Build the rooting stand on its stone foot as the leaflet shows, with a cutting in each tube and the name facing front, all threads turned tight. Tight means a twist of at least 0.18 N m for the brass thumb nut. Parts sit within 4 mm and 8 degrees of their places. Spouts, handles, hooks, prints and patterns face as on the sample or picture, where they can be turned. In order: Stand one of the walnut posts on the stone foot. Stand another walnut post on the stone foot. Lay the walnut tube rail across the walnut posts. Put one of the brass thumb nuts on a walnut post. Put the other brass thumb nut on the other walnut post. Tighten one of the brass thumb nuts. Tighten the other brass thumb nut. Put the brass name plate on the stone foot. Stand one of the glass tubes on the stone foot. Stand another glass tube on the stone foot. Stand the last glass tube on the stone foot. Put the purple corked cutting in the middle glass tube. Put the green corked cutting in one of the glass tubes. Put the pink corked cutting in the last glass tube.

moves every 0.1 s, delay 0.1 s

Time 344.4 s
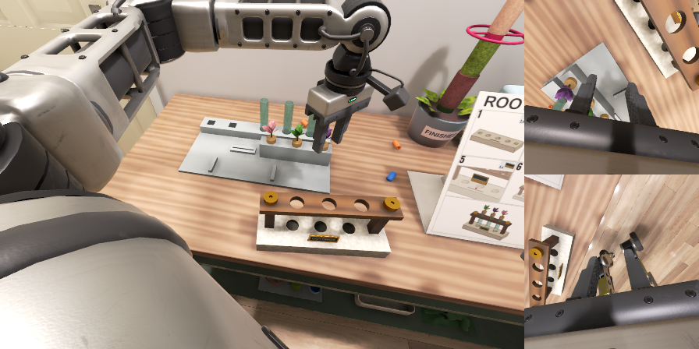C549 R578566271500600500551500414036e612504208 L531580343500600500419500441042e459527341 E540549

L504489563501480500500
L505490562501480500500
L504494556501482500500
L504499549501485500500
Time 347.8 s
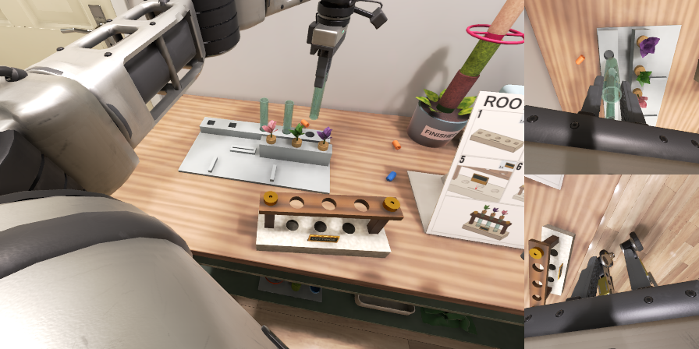C549 R578566271500600500551500414036e612504208 L532569384500600500457500410024e478523338 E540549

L493480455500498500500
L495485448500498500500
L500488441499497500500e480493501
L506489437499497500500e491491499
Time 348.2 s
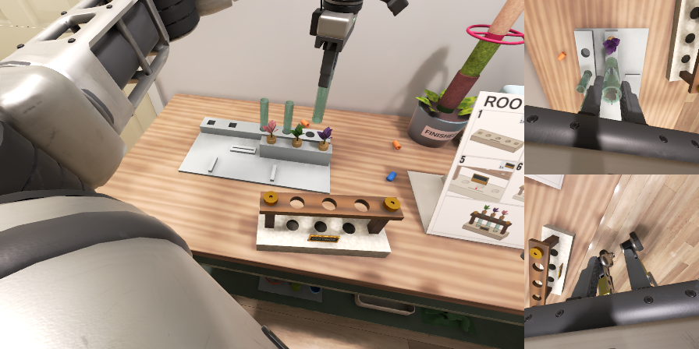C549 R578566271500600500551500414036e612504208 L531559360500600501461501408024e462518340 E540549

L512489437499497500500
L517489437499497500500
L519489438499497500500
L519492439499497501500
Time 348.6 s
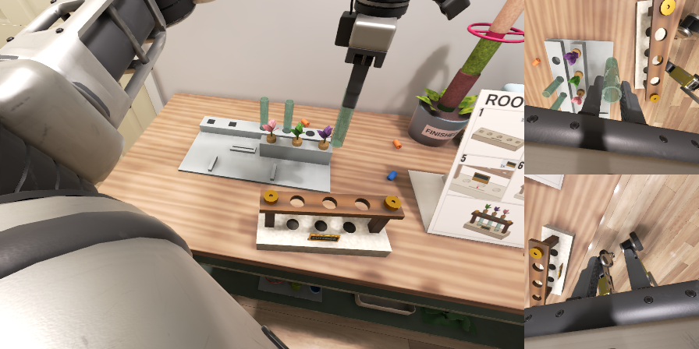C549 R578565271500600500551500414036e612504208 L537554332500600501465501406024e467514339 E540549

L519498441499497500500
L515508451499497500500
L509519468
L505524484
